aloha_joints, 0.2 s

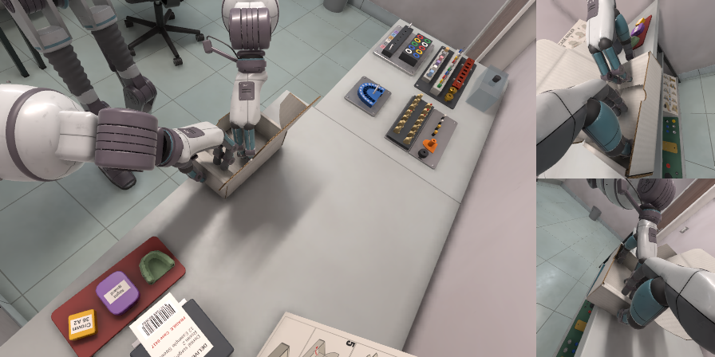R joints 49 43 -32 98 83 -68 -60, 688 -191 900, 21 11 -97, 11 98 14, 32, tips 22 34 153, 30 87 154, 6 87 154. L joints 55 23 -50 103 34 -70 -4, 688 -50 874, 19 11 -98, -57 82 -2, 68, tips 21 -14 153, 30 -102 154, 6 -102 154. Torso joints 517. Base. Camera 926 -480 1498, -18 50 -85, 80 58 18
[0.954, 0.396, -0.881, 1.799, 0.585, -1.214, -0.065, 0.57, 0.021, -0.014, 0.153, 0.030, -0.102, 0.154, 0.006, -0.102, 0.154, 0.854, 0.748, -0.565, 1.703, 1.455, -1.184, -1.053, 0.27, 0.022, 0.034, 0.153, 0.030, 0.087, 0.154, 0.006, 0.087, 0.154, 0.517, 0.000, 0.000, 0.000]

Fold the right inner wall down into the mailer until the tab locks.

[0.943, 0.400, -0.878, 1.797, 0.582, -1.188, -0.068, 0.56, 0.025, -0.015, 0.154, 0.030, -0.102, 0.154, 0.006, -0.101, 0.154, 0.907, 0.735, -0.619, 1.684, 1.392, -1.240, -1.047, 0.24, 0.022, 0.037, 0.153, 0.030, 0.084, 0.154, 0.006, 0.087, 0.154, 0.517, 0.000, 0.000, 0.000]
